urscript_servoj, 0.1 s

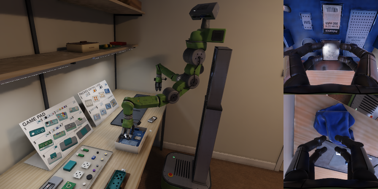R joints 29 -14 51 72 127 138 -15, 421 -386 114, 0 0 -100, -40 91 0, 21, tips 18 -18 147, 18 18 147, -18 18 147, -18 -18 147. L joints 35 2 39 49 36 -110 -89, 451 460 30, 1 0 -100, -2 100 0, 39, tips 18 28 131, 18 -27 130, -18 -27 130, -18 27 130. Torso joints 798. Base. Camera 82 1399 730, 27 -90 -35, -95 -30 3
servoj([0.5058, -0.2530, 0.8833, 1.2528, 2.2242, 2.4062, -0.2661]) # right
rq_move(213) # right
set_thumb([0.018, -0.018, 0.147]) # right
set_index([0.018, 0.018, 0.147]) # right
set_middle([-0.018, 0.018, 0.147]) # right
set_ring([-0.018, -0.018, 0.147]) # right
servoj([0.6187, 0.0404, 0.6892, 0.8506, 0.6204, -1.9140, -1.5521]) # left
rq_move(176) # left
set_thumb([0.018, 0.028, 0.131]) # left
set_index([0.018, -0.027, 0.130]) # left
set_middle([-0.018, -0.027, 0.130]) # left
set_ring([-0.018, 0.027, 0.130]) # left
set_torso([0.798])
set_base([0.000, 0.000, 0.0000])

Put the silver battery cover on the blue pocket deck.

rq_move(212) # right
set_index([0.018, 0.019, 0.147]) # right
set_middle([-0.018, 0.019, 0.147]) # right
set_ring([-0.018, -0.018, 0.146]) # right
servoj([0.6192, 0.0400, 0.6887, 0.8507, 0.6209, -1.9131, -1.5529]) # left
rq_move(168) # left
set_thumb([0.018, 0.030, 0.131]) # left
set_index([0.018, -0.030, 0.130]) # left
set_middle([-0.018, -0.030, 0.131]) # left
set_ring([-0.018, 0.030, 0.130]) # left
set_base([0.000, 0.000, -0.0001])
